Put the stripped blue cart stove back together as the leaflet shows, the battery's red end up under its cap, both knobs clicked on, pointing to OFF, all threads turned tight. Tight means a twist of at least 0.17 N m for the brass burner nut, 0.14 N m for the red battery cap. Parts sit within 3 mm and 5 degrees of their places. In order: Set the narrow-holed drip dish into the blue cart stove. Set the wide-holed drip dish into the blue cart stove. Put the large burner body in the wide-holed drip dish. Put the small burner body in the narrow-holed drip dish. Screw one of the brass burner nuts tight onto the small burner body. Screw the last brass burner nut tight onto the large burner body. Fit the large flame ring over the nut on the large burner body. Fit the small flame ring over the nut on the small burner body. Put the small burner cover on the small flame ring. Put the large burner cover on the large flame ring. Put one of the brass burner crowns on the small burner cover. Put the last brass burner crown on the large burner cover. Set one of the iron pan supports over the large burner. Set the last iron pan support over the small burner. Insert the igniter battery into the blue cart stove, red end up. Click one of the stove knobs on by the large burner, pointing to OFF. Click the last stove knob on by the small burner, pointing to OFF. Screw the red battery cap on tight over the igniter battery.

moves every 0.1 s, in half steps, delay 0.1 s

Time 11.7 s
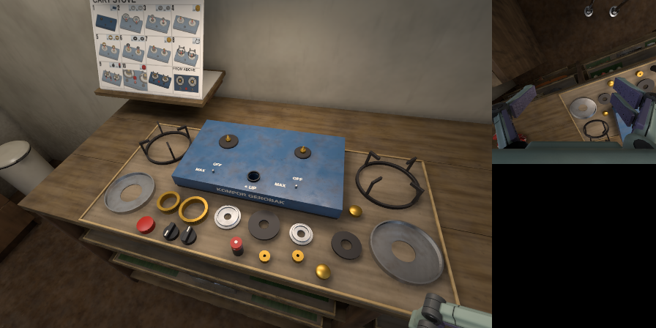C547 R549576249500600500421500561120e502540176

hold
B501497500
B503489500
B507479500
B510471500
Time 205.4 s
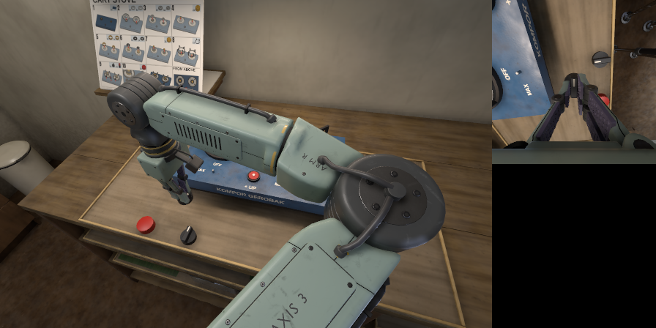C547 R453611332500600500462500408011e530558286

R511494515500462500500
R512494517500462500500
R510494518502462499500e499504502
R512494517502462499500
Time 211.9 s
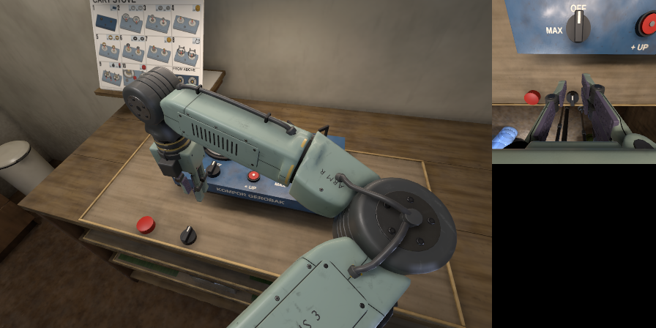C547 R459610330500600501596500473026e534564282

R472540421e512514486
R477540440e510516491
R487534464e505518496
R493524483e502512499
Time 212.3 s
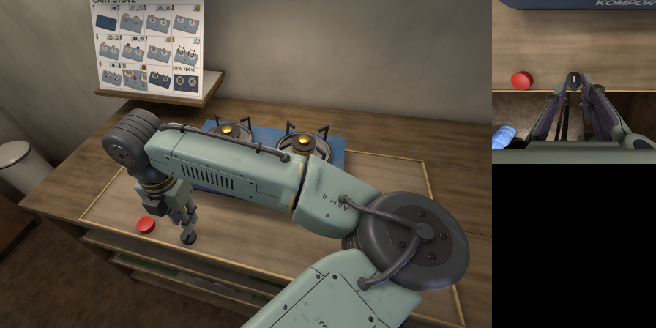C547 R454618315500600500596500472026e536566279

Re502506499
R499504498
hold
hold
R500506500500500500497
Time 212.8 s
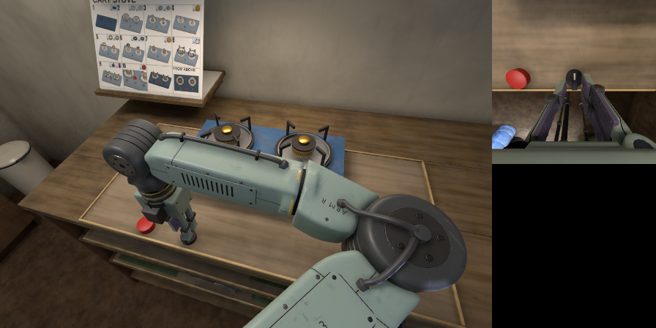C547 R454620314500600500596500472026e537568279

R500514500
R500526500
R500532500
R500528500
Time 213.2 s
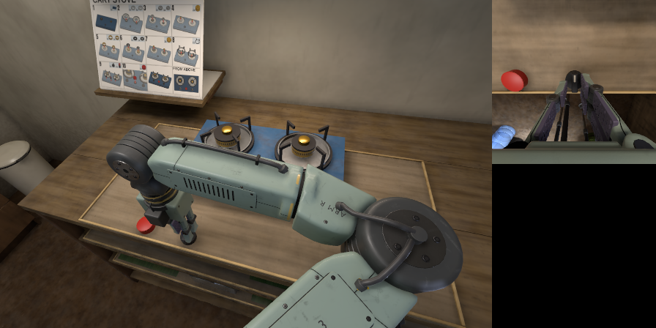C547 R454624314500600500596500472023e537570279

R500518500
R500510500
hold
hold
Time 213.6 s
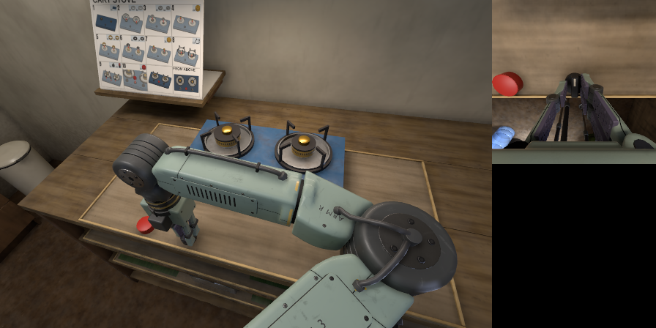C547 R454627314500600500596500472023e537572279

R500500500500498500477
hold
R500500500500500500500
hold
hold
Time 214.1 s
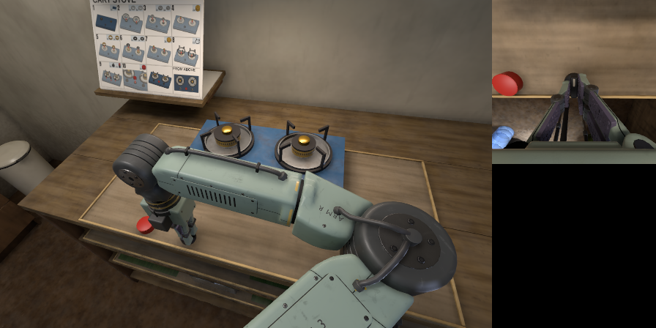C547 R454627314500600500596500473012e537572279

hold
hold
hold
R500498500
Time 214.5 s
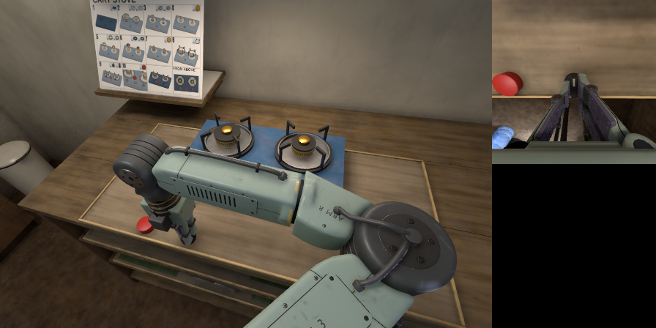C547 R454627314500600500596500473011e537572279

R500488500
R504476501
R521460508
R545452516
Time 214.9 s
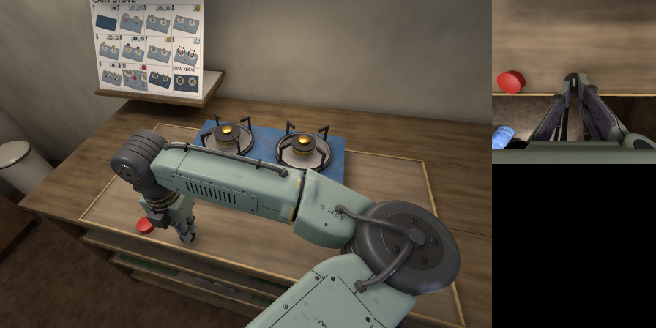C547 R454624314500600500596500473011e537571279

R570454524e525480453
R587464532e530486443
R596472533
R598476535e527496444
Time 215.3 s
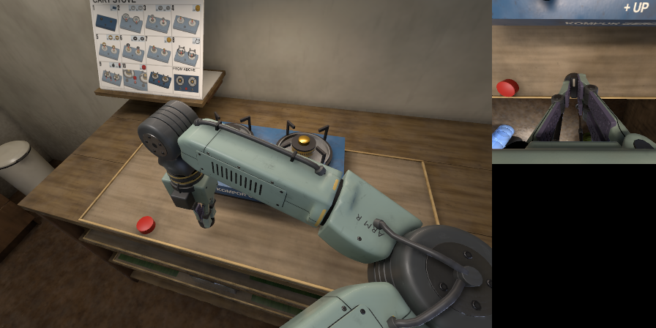C547 R470615320500600500596500473011e542568270

R598478535e519466446
R599476537e514460452
R601476536e511478461
R597478535e508494472
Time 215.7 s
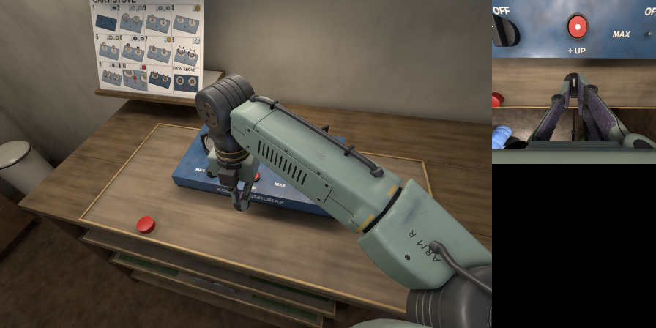C547 R490610327499600499596500473011e546563259

R598478535e506492477
R598478535e504492484
R592484533e502500493
R582492529e501502498
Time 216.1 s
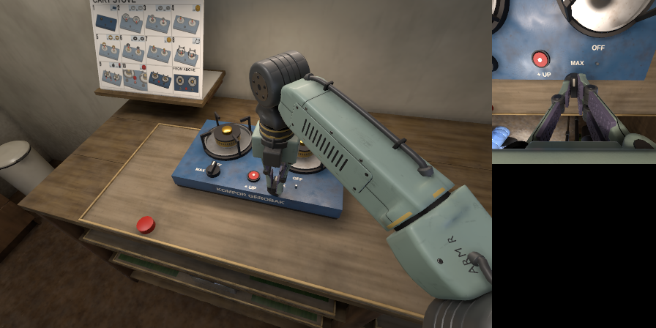C547 R510606334500600500596500473011e548562254

R555504521e501504498
R531512513e501504498
R512510505
hold
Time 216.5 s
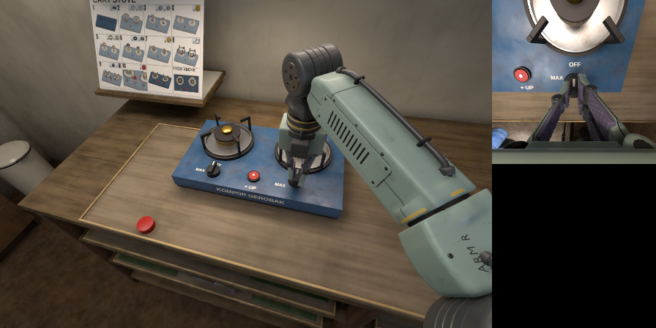C547 R521607338500600500596500473011e548563254

hold
R498500501
R498502501
R498510501
R500518500
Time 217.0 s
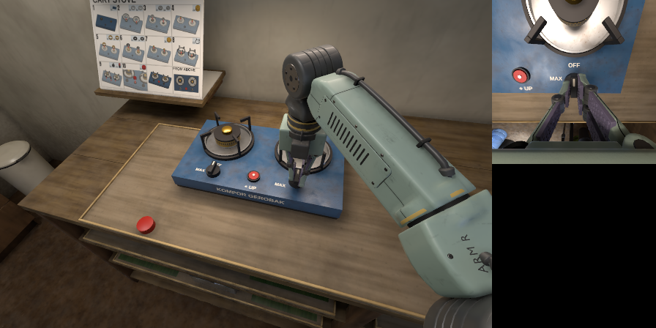C547 R521607338500600500596500473011e548563254

R500520500
R500518500
R500516500
R500516500
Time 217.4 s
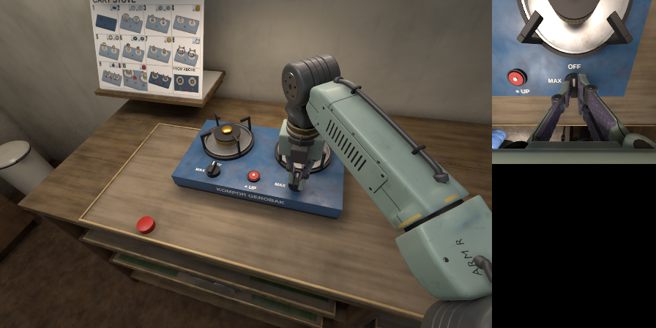C547 R521610338500600500596500473011e548565254

R500520500
R500514500
R500518500
R500522500
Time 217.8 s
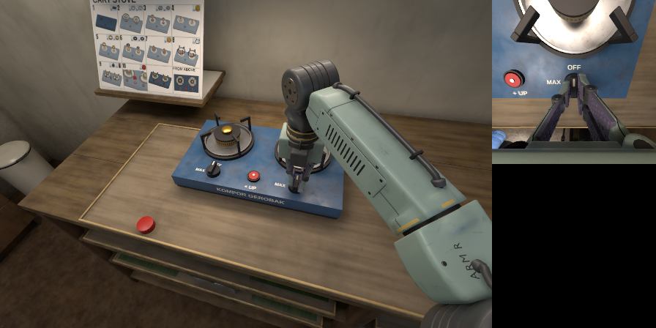C547 R521612338500600500596500473011e548566254

hold
hold
R499514502
R499506502
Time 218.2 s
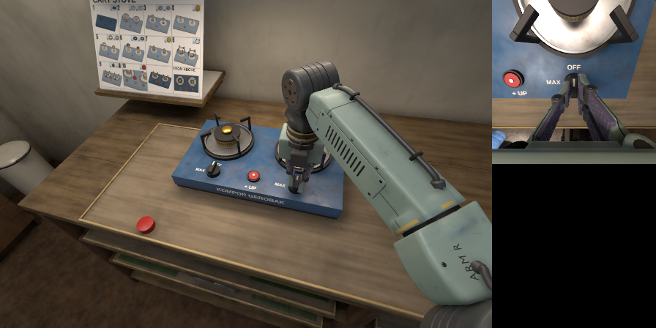C547 R521612338500600500596500473011e548567254

R498500501
R498496501
hold
R498494501
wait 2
R500500500
